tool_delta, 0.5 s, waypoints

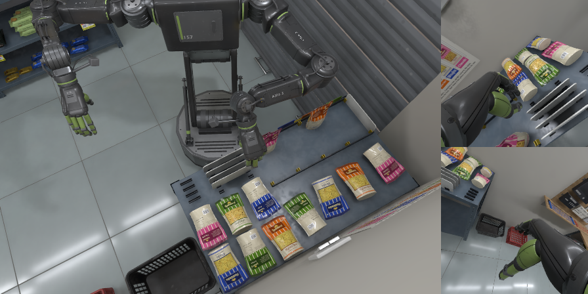R -486 925 508, 0 100 1, 20 1 -98, 96, tips 15 -12 123, 21 106 124, 4 106 125, -13 107 122, -28 104 102. L 52 1012 379, 1 100 -2, -31 2 95, 14, tips 15 -32 125, 24 -61 126, 7 -61 125, -10 -40 66, -21 -39 59. Base. Camera 1170, -4 92 39, 100 4 0

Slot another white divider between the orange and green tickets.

R500500500500500500500t500500500i500500500m500500500r500500500l500500500 L559494580500500482501t500500500i500500500m500499500r500500500l500500500 B500500500
